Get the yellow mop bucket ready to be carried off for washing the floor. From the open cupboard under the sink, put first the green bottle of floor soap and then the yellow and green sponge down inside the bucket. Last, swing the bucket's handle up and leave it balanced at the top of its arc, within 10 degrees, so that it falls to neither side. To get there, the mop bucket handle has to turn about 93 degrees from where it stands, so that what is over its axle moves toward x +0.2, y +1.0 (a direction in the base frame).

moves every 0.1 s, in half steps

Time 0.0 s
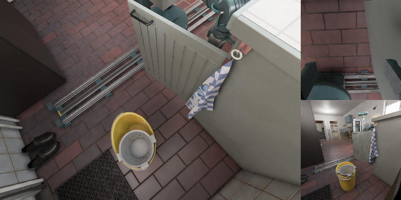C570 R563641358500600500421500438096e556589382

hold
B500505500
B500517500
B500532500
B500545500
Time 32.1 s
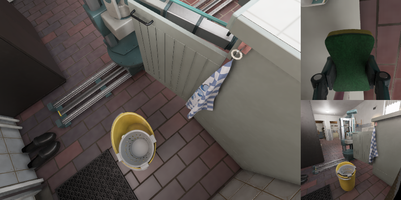C570 R613698359509599494444511582043e588641374

R433384526496506493500
R432384522496506493500
R430386520496506493500
R432386519496506493500
R430386517496504493500
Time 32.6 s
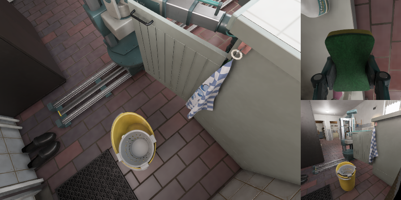C570 R597672364515598490448516584043e569618382

R432384516497504494500
R432382513497506494500
R433382512497506494500
R433382512497506494500
R433382512499504496500
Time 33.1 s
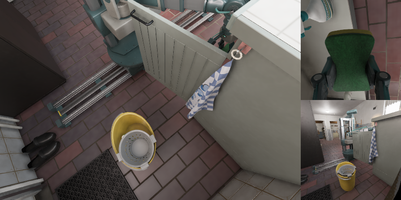C570 R584649367519597487452520585043e552597387

R433382512499506496500
R432382510499506496500
R433384509499506496500
R432384508499504496500
R431384506500504494500
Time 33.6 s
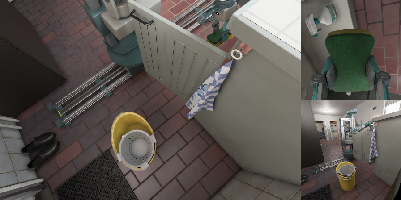C570 R567620369522596485457523587043e537576391

R428384503500506494500
R424386502500506494500
R419390497500506494500
R415396493502506493500
R404408485502506493500
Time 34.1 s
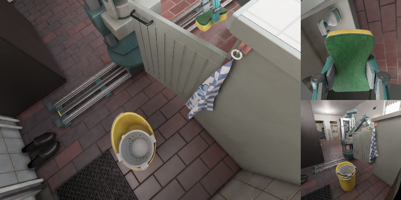C570 R549595369527595484462525589043e520556392

R396422476502506493500
R386446466502508493500
R379468459503508492500
R376492453503508492500
R373512450504508490500
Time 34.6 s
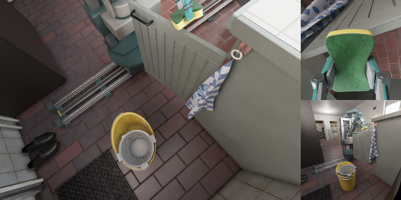C570 R526586362532593484469526591043e496549387

R378530449503508489500
R381542449502506490500
R385552450502506490500
R388560450503506492500
R392568449503508492500
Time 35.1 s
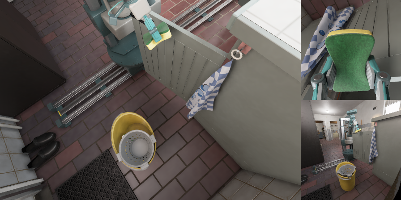C570 R500595351539591485475526593043e471558379

R399574448503508494500
R406582446503508497500
R412588444504506499500
R422596439504506499500
R432600438504506501500
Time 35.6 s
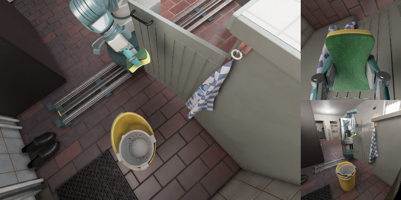C570 R477616337543589486481524595043e453574369

R439606437504508504500
R446608436506508506500
R450610434507508507500
R453612434507506507500
R454612436506506509500
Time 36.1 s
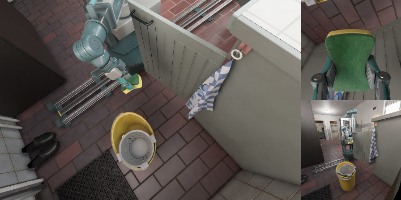C570 R466640323539592489486518597043e445592355

R456612437506506509500
R458612437506508509500
R458614437506508509500
R458614437506508509500
R458614437506506509500
